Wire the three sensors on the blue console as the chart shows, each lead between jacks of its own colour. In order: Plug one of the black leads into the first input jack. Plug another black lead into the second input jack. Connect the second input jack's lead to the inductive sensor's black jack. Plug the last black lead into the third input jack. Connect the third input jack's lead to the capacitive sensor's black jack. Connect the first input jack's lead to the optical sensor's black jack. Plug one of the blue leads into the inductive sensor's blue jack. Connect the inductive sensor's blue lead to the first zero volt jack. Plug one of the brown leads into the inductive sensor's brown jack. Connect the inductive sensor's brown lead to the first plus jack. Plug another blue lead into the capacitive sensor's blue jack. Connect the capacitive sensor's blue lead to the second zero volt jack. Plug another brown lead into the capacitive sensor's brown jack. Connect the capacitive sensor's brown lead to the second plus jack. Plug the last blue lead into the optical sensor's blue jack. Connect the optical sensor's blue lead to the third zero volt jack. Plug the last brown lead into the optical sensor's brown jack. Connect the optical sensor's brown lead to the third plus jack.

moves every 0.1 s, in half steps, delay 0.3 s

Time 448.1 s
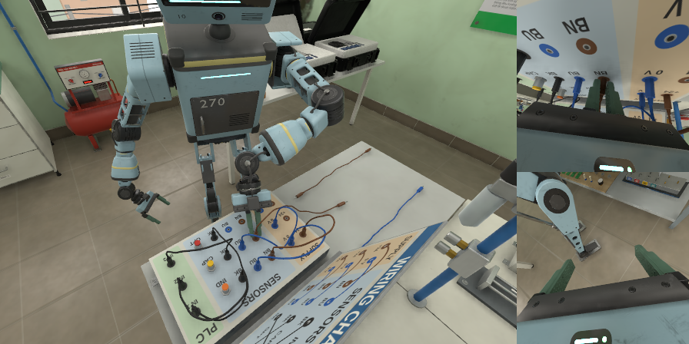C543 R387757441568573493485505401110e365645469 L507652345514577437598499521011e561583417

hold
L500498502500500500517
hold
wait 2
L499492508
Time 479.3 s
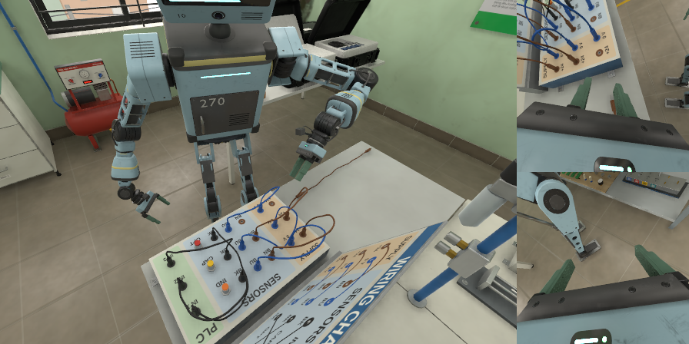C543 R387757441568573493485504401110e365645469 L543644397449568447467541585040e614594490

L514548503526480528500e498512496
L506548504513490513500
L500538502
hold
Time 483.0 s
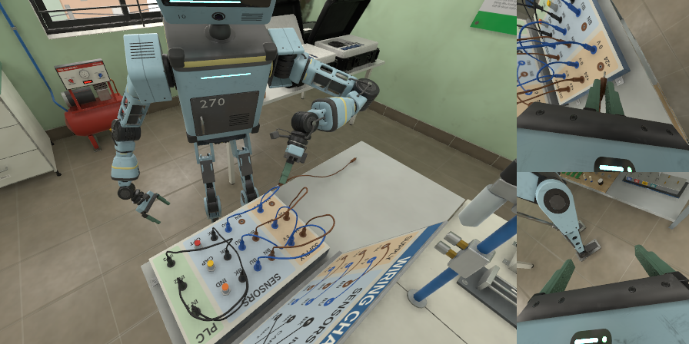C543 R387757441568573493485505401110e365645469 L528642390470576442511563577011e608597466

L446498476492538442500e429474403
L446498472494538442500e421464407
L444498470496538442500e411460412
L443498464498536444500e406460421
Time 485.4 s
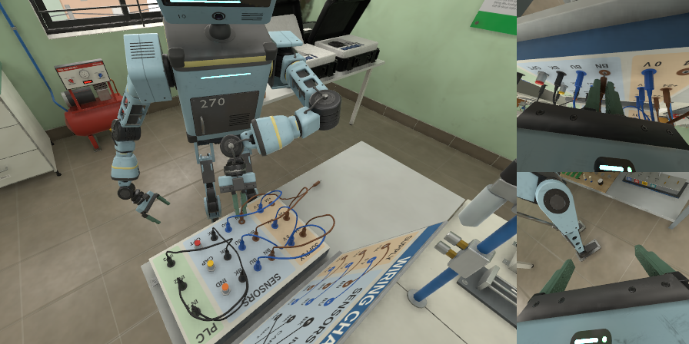C543 R387757441568573493485505401110e365645470 L496649360514576437598500521011e559586417

L500530500
L500530502
L500530502
hold
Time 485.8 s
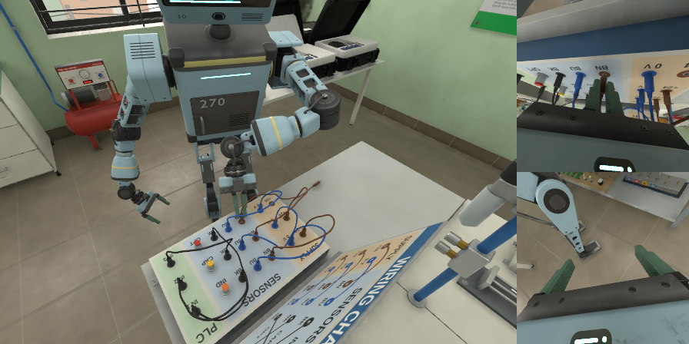C543 R387757441568573493485504401110e365645470 L496650360514577438598500521011e559587417

L500510500
L500500500
L500498500
hold
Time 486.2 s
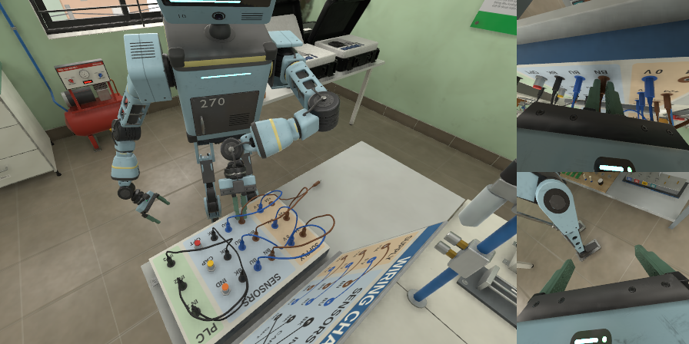C543 R387757441568573493485504401110e365645469 L496652360514576437598500521011e559589417

hold
L498498502500500500517
hold
hold
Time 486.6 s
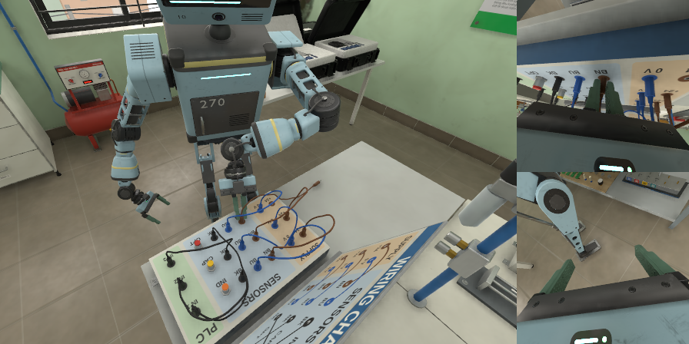C543 R387757441568573493485505401110e365645470 L496652360513577438598500521011e559588417

hold
L500498502
L499482514e502484500
L498462532502500498500e508472499
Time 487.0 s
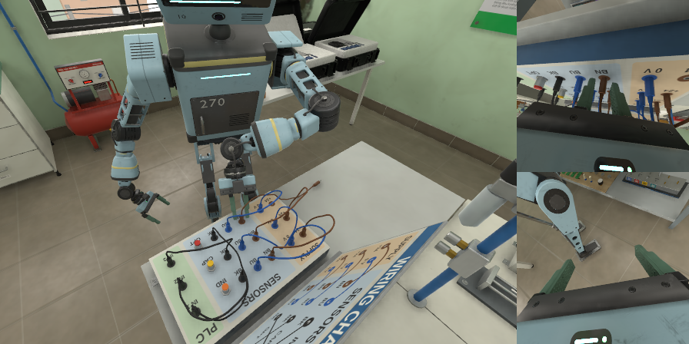C543 R387757441568573493485504401110e365645470 L495651360513577438598500521028e559588417

L504444560509504491500e512456501
L518440583521510480512e518446503
L547444593532516470500e527438510
L575464597543522463500e539444517
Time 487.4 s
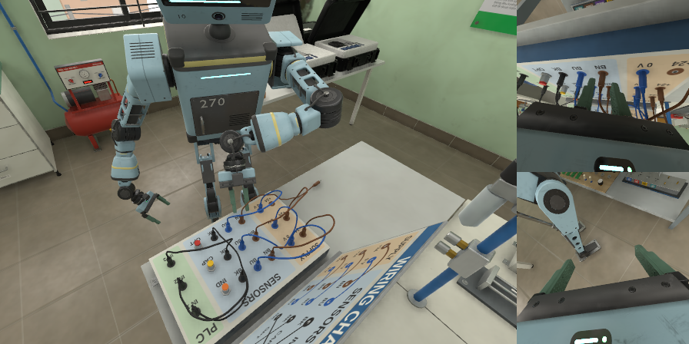C543 R387757441568573493485505401110e365645469 L495646365514578439598498521028e560585417

L592482582549524462500e546456523
L601500567554526464500e548472527
L602506555556528468500e548478529
L602510551558528472500
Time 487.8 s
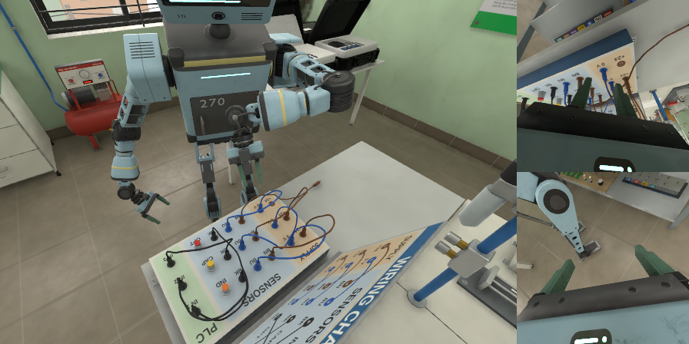C543 R387757441568573493485505401110e365645469 L510636387528588461595469500040e569571421

L600514549558526476500
L600516545559526480500
L600520545561526484500e534500526
L602524547563526487500e526484522
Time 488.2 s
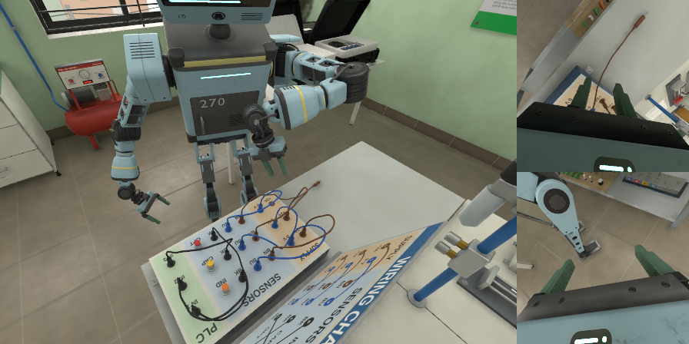C543 R387757441568573493485505401110e365645469 L529637397541590487585457469040e577568425

L604526549564526491500e528490524
L606532548562524496500e530514524
L593548541556518500500e525532518
L577564535548514503500e513544507
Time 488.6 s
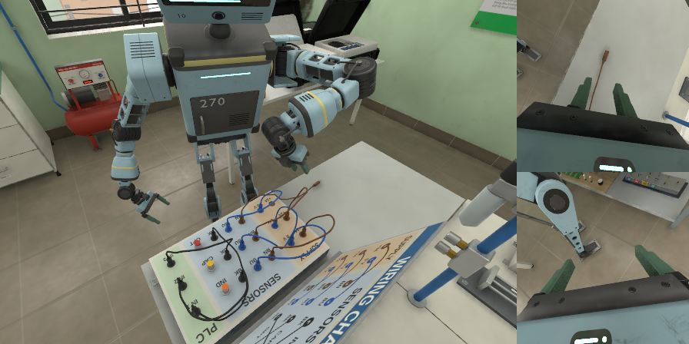C543 R387757441568573493485505401110e365645469 L554643408553582522569474432040e586567432

L544564521528510502500
L515552507510504499500
L500532500
hold
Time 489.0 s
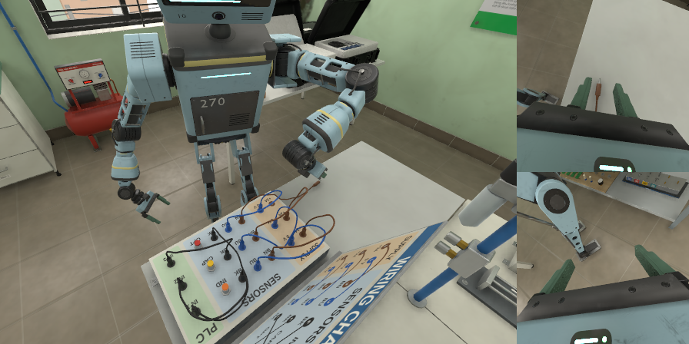C543 R387757441568573493485505401110e365645469 L570653415555572542561499421040e590573435

hold
L500500500
L500502500500500500487
L498518500500494500500
L494536498500488500500
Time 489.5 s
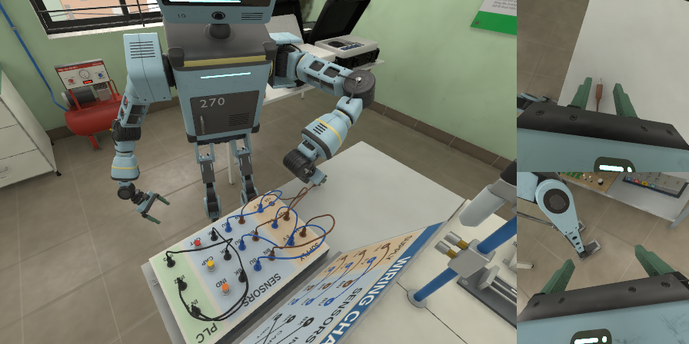C543 R387757441568573493485504401110e365645469 L570659416556571543561500420040e589578434

L494540498
L498536500500496500500
L500524500
L500512500
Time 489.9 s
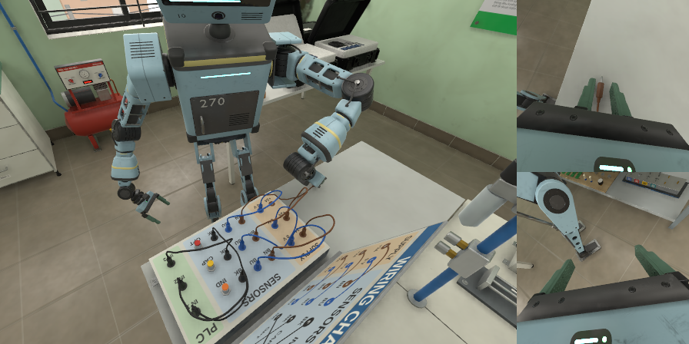C543 R387757441568573493485505401110e365645469 L569664415554571546565500424027e587582433

L500506500498500500473
hold
hold
hold
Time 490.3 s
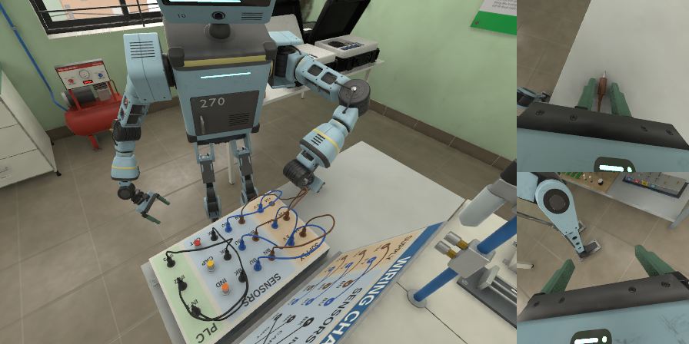C543 R387757441568573493485504401110e365645469 L569668416554570547566500425027e586584432

hold
hold
L498482502
L496456500498500502500e510466505
L483438489479498510500
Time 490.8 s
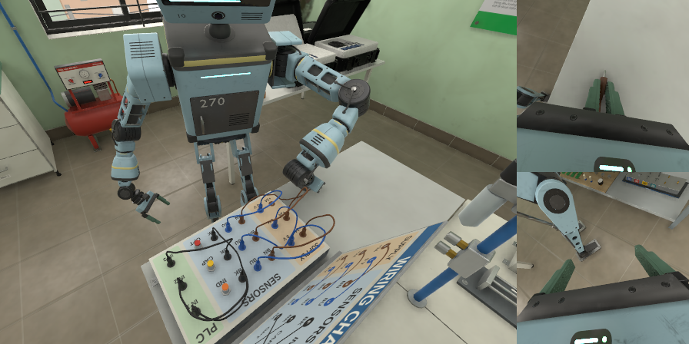C543 R387757441568573493485505401110e365645469 L569668415554571546566499425011e586584432

L468436478459496517500
L456446469448492524500
L447464464444490528500
L441474462440490532500
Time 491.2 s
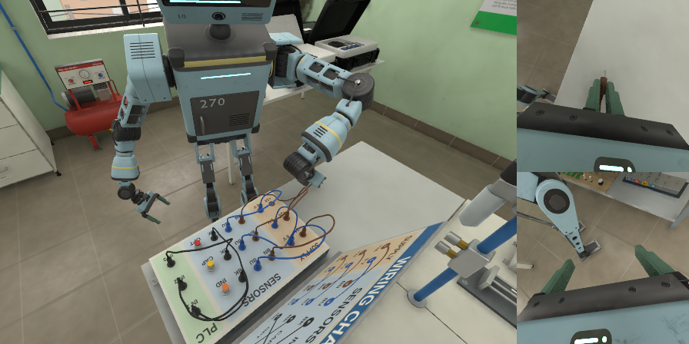C543 R387757441568573493485505401110e365645470 L568660414551575542566497425011e589578434

L441478462442488534500
L441480462444488536500e533500546
L441480460445488540500e532508548
L439478458447488542500
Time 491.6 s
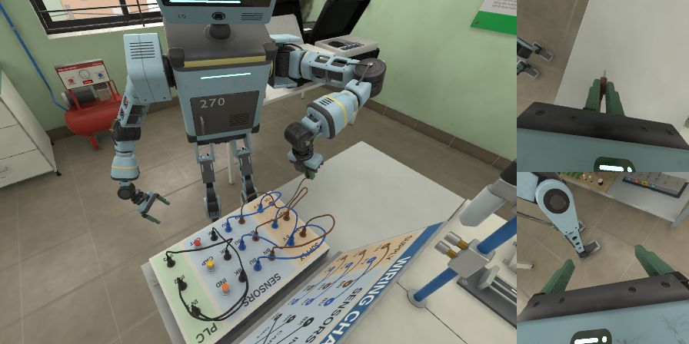C543 R387757441568573493485504401110e365645469 L555650406529596503574479436011e600571447

L437478460449488544500
L433478459451490548500
L430478453453492549500
L428488447461494541500
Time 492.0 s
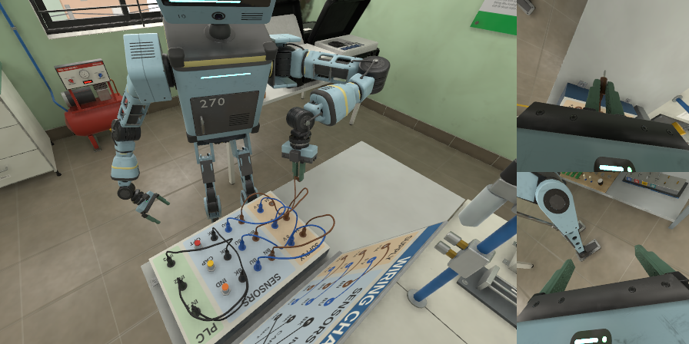C543 R387757441568573493485504401110e365645469 L542645397502594465586481452011e606575456

L430500443470496532500e482550473
L446514444483498519500
L469522454
L486516475
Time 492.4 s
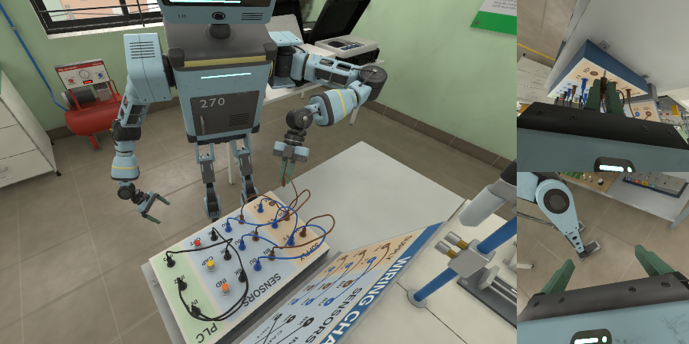C543 R387756441568573493485504401110e365645469 L529641389478577440592495461011e607584458

L497508492
hold
hold
hold
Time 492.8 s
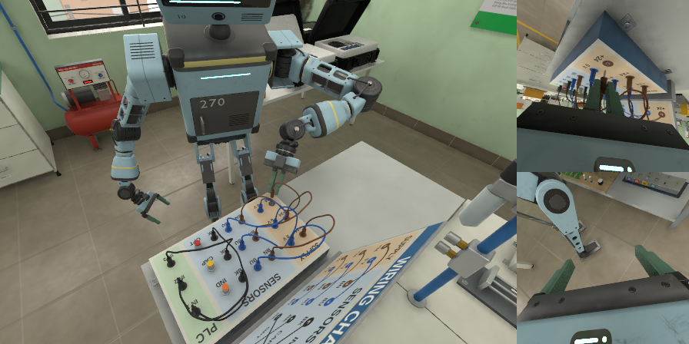C543 R387757441568573493485505401110e365645470 L520644379472570435592500461011e602589451

hold
L502508498
L502514498
L502516498
L502516498
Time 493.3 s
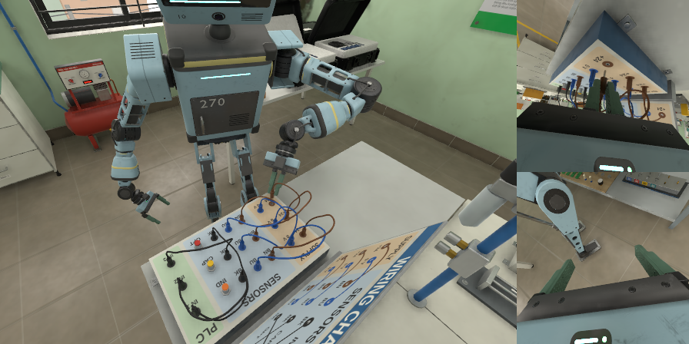C543 R387757441568573493485504401110e365645470 L521644379473570434592500461011e602590451

L502516498
L500514500
L500508500
hold
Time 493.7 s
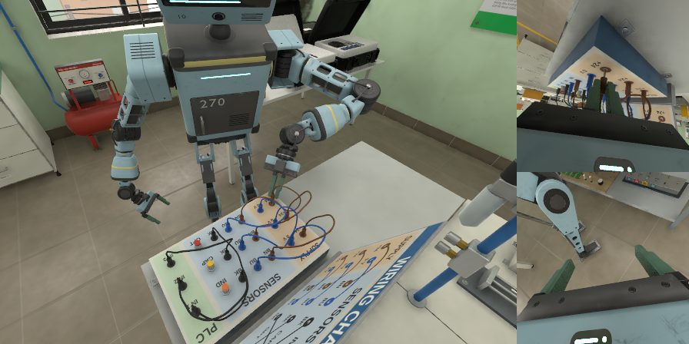C543 R387757441568573493485504401110e365645469 L521648379473571435592500461011e602592451

hold
L500512500504500498500
L500522500506500498500
L500532500
L500532502
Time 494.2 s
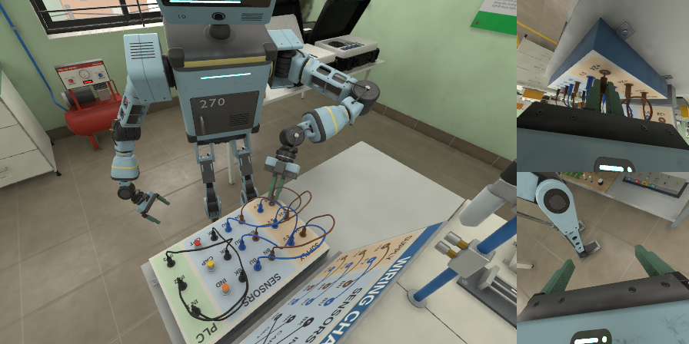C543 R387757441568573493485504401110e365645469 L521649379473570434592500461011e602593451

L500532502
hold
L500512500
L500502500e497484490
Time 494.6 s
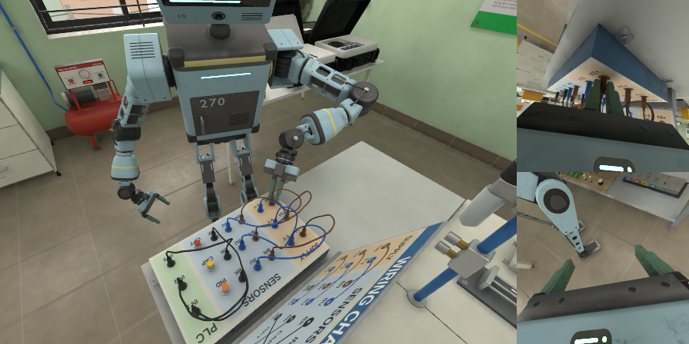C543 R387757441568573493485504401110e365645469 L521652378473570434592499461011e601595452

L500500500
hold
hold
L500500502502500500517
